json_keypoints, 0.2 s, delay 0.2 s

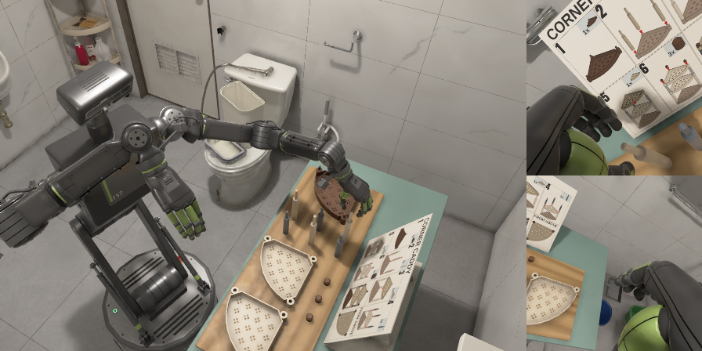R 426 -21 493, 0 0 -100, 100 0 0, 96, tips 15 -12 123, 21 106 124, 4 106 125, -13 107 122, -28 104 102. L 599 489 188, 0 0 -100, -96 -27 0, 38, tips 15 -21 125, 21 -73 125, 4 -73 125, -12 -74 122, -28 -76 109. Base. Camera 992 -341 1338, -46 48 -75, 72 70 0
{"right": {"points": [426.4, -21.3, 612.8, 368.1, -21.5, 493.0, 484.1, -21.5, 492.7], "thumb": [14.9, -12.0, 123.1], "index": [21.1, 105.6, 124.2], "middle": [3.9, 106.3, 125.3], "ring": [-12.6, 106.7, 121.6], "little": [-28.2, 104.4, 102.2]}, "left": {"points": [599.0, 489.1, 308.3, 571.0, 481.0, 188.4, 626.4, 496.6, 188.3], "thumb": [14.7, -20.7, 124.6], "index": [20.9, -73.1, 125.4], "middle": [4.1, -73.5, 125.4], "ring": [-12.4, -73.9, 121.7], "little": [-27.7, -76.0, 109.5]}, "base": [0.0, 0.0, 0.000]}

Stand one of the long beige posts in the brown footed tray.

{"right": {"points": [426.9, -20.9, 612.6, 368.5, -21.1, 492.8, 484.5, -21.1, 492.4]}, "left": {"points": [601.2, 487.3, 245.7, 581.1, 481.4, 125.8, 620.4, 492.5, 125.6], "thumb": [14.8, -28.8, 124.6], "index": [20.9, -64.2, 125.4], "middle": [4.2, -64.6, 125.4], "ring": [-12.4, -65.0, 121.7], "little": [-27.7, -68.8, 109.5]}}
